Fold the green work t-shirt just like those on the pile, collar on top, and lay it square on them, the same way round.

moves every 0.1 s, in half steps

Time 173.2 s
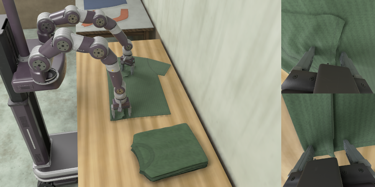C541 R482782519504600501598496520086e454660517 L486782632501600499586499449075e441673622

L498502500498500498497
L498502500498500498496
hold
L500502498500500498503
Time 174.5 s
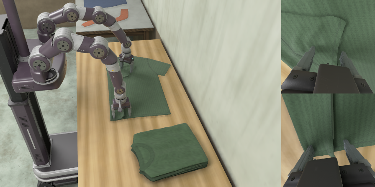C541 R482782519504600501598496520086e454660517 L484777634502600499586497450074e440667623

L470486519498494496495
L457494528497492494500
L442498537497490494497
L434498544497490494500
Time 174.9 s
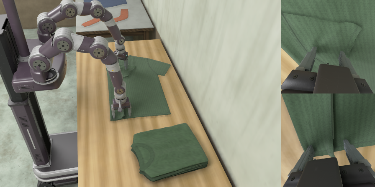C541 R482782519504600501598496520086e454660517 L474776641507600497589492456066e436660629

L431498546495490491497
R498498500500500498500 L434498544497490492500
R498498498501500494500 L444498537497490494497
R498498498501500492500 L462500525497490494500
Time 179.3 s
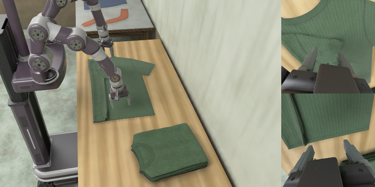C541 R481758518513599502597487520086e429648514 L450759650516598494592483466060e418639638

hold
hold
hold
hold
hold
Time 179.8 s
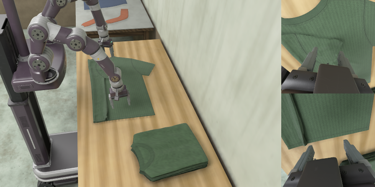C541 R481758518513599502597487520086e429648514 L450759650516598494592482466060e418639638

B504500500
R498498500 B514500500
B528501500
B540501499
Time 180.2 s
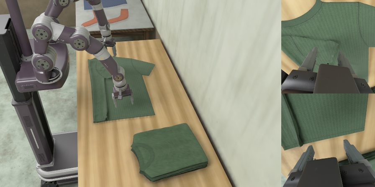C541 R488758520514599502597486520086e435648515 L457758652517598494592482466060e424639640

B548501499
B550501500
B546501500
B537501499
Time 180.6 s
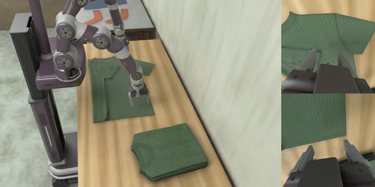C541 R511759525513599502597487520086e456648520 L480759657516599494592483465060e445639644

B524500499
B510500500
R492496497
hold
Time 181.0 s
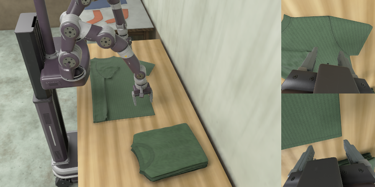C541 R514758526513599502597487519086e462647521 L484758657516598494592482465060e450638646

hold
hold
hold
hold
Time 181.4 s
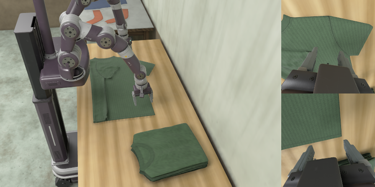C541 R514759526513599502597487519086e462648521 L484759657516598494592483465060e451639646

hold
hold
hold
R502504500500500502497 L510504495
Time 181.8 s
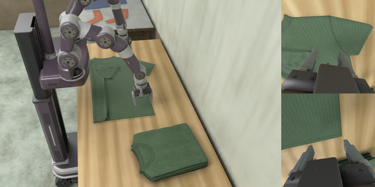C541 R514759526513599502597487519084e462648521 L484759657516598494592482465060e451638646

R506508501500500502489 L525510490502500502497
R510514503500500504500 L541514486501500506500
R512520503500500504494 L556518483503500506500
R512524503500500504500 L560522481503500506500
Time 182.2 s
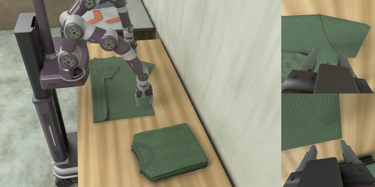C541 R516763526510600502598490519069e466651522 L494763654512599495593488465057e459642644

R514522503499500506493 L560522479503500506496
R512520503499500506500 L560522479504500504500
R512520503500500504493 L560520479502500504500
R514520503498500504500 L558520481501500506500
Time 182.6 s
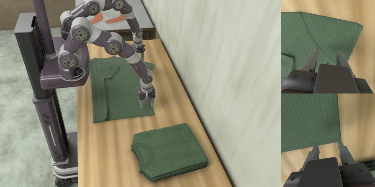C541 R519768527505600501598495519055e471657523 L508768650506600497593493465053e467652638

R514522505497500506493 L558522481503500506496
R512522505499500506500 L560522481503500506500
R512520503500500504497 L558522481504500504500
R510514501500500502500 L544516484502500502500
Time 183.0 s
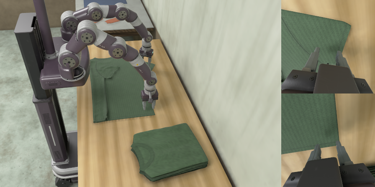C541 R523773528501600500598499520045e475663524 L521773646501600500594499465049e473665633

R504510500500500502500 L529510489500500502500
L512504495
R498500502
hold
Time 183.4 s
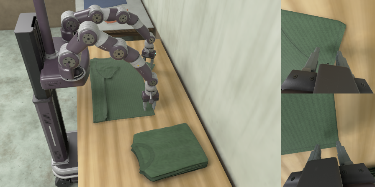C541 R523774528500600500598500519045e476665524 L524774645500600500594500465049e475670632

R498498500
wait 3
R498496498
hold
hold
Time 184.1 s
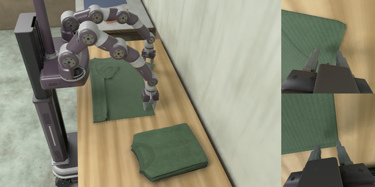C541 R523774528500600500598500519045e476665524 L524774645500600500594500465049e474670632

hold
R500510500 L498508500
R500520500 L500520498
R498524500 L500526498
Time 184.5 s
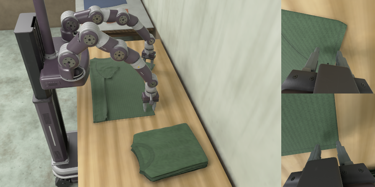C541 R524777528500600500598500519045e477667524 L524777645500600499594500465049e475672632

R498526498 L500526500
R498526498 L500524500
R498522500 L498522498
R500516500 L498516498
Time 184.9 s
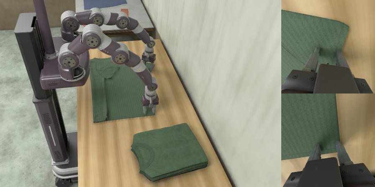C541 R523783528500600500598500519045e478672524 L525782645500600500594500465049e475678632

R498510500 L496512500
R498506500 L496512500500500500497
hold
hold
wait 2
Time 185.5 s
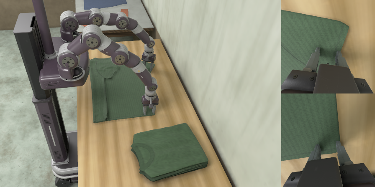C541 R524783528500600500598500519045e479673524 L525782645501600500594499465046e475679632

R496506500500498500493 L492512499500500502496
R494506499500498500490 L490514501500500502490
R492506497 L488514501
R490506497500500500492 L486514501500500502493
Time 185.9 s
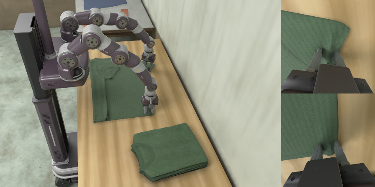C541 R523783528500600500598500520035e478673524 L525782645501600500594499465036e474679632

R488506499 L484514503
R490506499500500500496 L484514503500500502495
R488506499 L482514502
R488506499500500500495 L484514503500500504494
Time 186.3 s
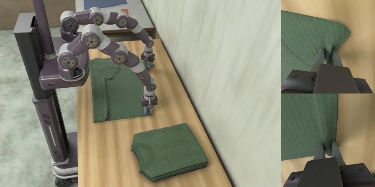C541 R522783528501600500598499520023e478672524 L523782646502600500594498465025e474677632

R486506499 L482514502
R488506499500502502495 L484514503500500502494
R488506499 L484514503
R490506499500500500493 L484514501500500504493
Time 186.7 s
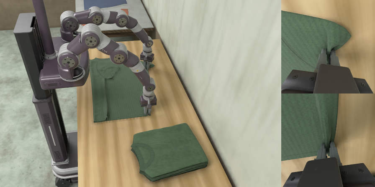C541 R521783527500600500598500520013e477671524 L522782646502600500594498465013e474676633

R486506499500500500493 L482514502500500504493
R488506499 L482514502
R488506499
hold
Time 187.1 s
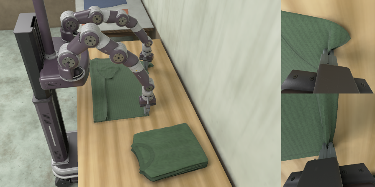C541 R520783527501600500598499520004e477670524 L521782647501600500594499465005e474675633

hold
hold
R496500500 L492500499500496502500
R498494498 L496486498500494502500
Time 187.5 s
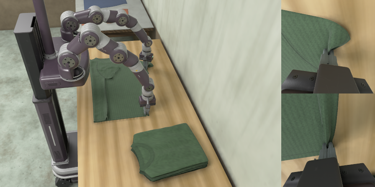C541 R519783527500600500598500520004e477670524 L520782647501600500594499467005e474675633

R498490498 L498472498502490502500
R496486500 L494462497502488502500
R494484499 L484456497500484500500
R492484497 L478452496500482500500
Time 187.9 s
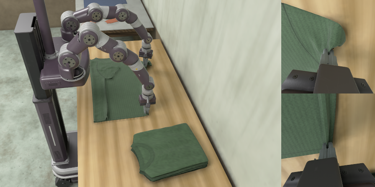C541 R519780527500600500598500520004e476668524 L519774646500600500597500477005e473667633

R488484497 L470450495500480500500
R488484499 L465450493500480500500
R486484497 L457452490500480502500
R484484497 L451456490500478502500
